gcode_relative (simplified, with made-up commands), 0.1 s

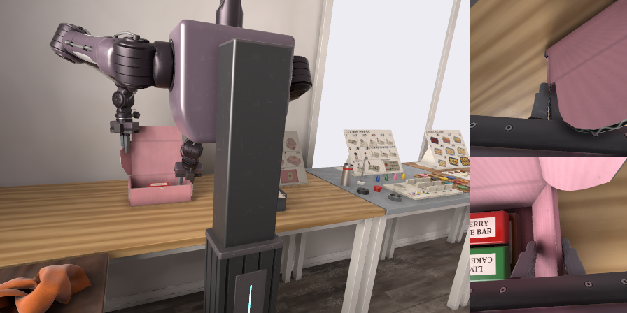R 477 14 847, 48 2 -88, -3 -100 -4, 34. L 549 252 996, -4 -1 -100, -66 -75 3, 2. Base. Camera -650 269 1261, 89 -39 -23, -38 -92 6

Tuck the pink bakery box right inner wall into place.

T1 G91 G1 X0.2 Y0.1 Z-2.3 A-0.3 B0.0 C-0.1 S32.9
T2 G91 G1 X0.0 Y0.0 Z0.0 A0.0 B0.0 C0.0 S0.2
